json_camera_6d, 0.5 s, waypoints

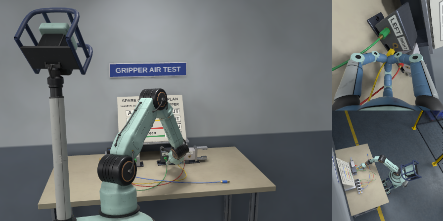R 46 293 1978, -10 36 93, 82 -50 28, 1, tips 0 -9 133, 5 3 131, -9 7 134. Base. Camera 804, 0 -97 -24
{"arm": {"position": [0.046, 0.293, 1.978], "rotation": [-0.564, -0.789, 0.242, 0.820, -0.499, 0.282], "gripper": 0.001, "thumb": [0.000, -0.009, 0.133], "index": [0.005, 0.003, 0.131], "middle": [-0.009, 0.007, 0.134]}, "base": [0.000, 0.000, 0.000]}

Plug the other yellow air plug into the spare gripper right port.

{"arm": {"position": [0.045, 0.291, 1.987], "rotation": [-0.556, -0.790, 0.257, 0.826, -0.492, 0.274], "gripper": 0.000, "thumb": [0.000, -0.004, 0.130], "index": [0.002, 0.001, 0.129], "middle": [-0.002, 0.002, 0.129]}, "base": [0.000, 0.000, 0.000]}
